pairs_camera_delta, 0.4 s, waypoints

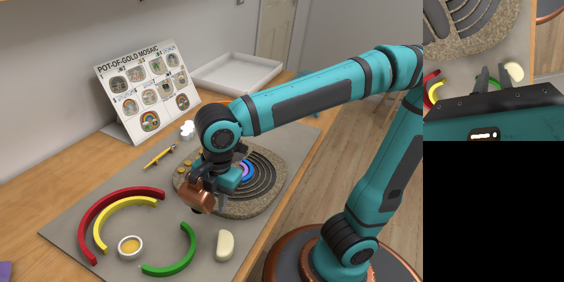R 12 158 758, 0 83 55, 85 29 -45, 22. Camera 645, 2 -82 -57

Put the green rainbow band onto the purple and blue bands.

position x=-58 y=+64 z=-70 rotation rx=+0.3 ry=-1.3 rz=+0.6
